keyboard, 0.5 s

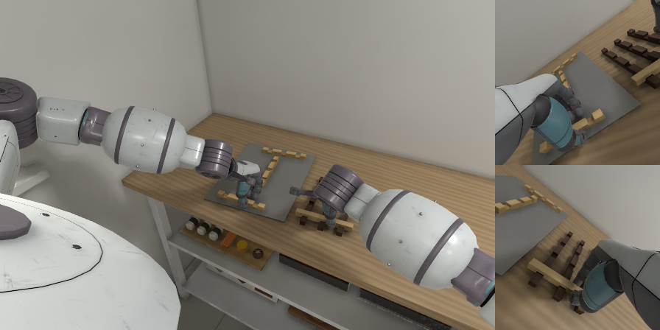R 206 676 636, 4 100 3, 41 -4 91, 2, tips 23 42 153, 24 73 155, 9 56 78. L -36 672 731, -1 100 1, -46 1 -89, 28, tips 21 -34 153, 34 -82 155, 9 -82 154. Base. Camera 710, -3 60 80, 100 6 0

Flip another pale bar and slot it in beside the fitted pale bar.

R> f9 i1 j1 x2 L> f5
